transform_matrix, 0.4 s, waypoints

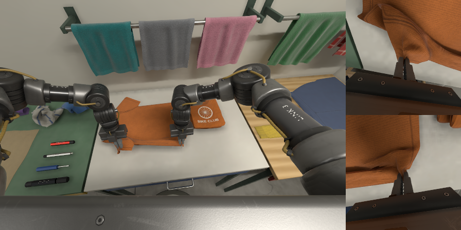R 426 -45 891, -22 -3 -97, 14 -99 0, 4. L 393 268 917, -27 -3 -96, 13 -99 -1, 4. Base. Head 0 54. Camera 122 0 1560, 58 0 -81, 0 -100 0
right matrix: 0.965 0.138 -0.224 0.426 0.135 -0.990 -0.031 -0.045 -0.226 0.000 -0.974 0.891; gripper: 0.004
left matrix: 0.954 0.131 -0.268 0.393 0.129 -0.991 -0.028 0.268 -0.270 -0.008 -0.963 0.917; gripper: 0.004
base: 0.000 0.000 0.000
head: -0.001 0.950

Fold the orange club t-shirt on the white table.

right matrix: 0.985 0.138 -0.105 0.414 0.138 -0.990 -0.014 -0.044 -0.106 -0.001 -0.994 0.885; gripper: 0.001
left matrix: 0.984 0.132 -0.120 0.348 0.131 -0.991 -0.015 0.262 -0.121 -0.001 -0.993 0.906; gripper: 0.002
